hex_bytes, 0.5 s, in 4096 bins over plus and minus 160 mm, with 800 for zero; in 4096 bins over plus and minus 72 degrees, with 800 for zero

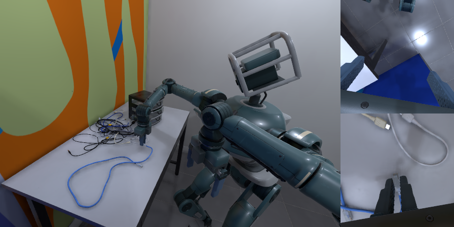R -104 579 779, 0 100 1, 40 -1 92, 12. L 133 378 363, 0 100 0, 48 0 -88, 110. Camera 618, 4 43 90, 100 -10 0

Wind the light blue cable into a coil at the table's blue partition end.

6F59578CB8037FAB6BFED7FF8028008008007FF000
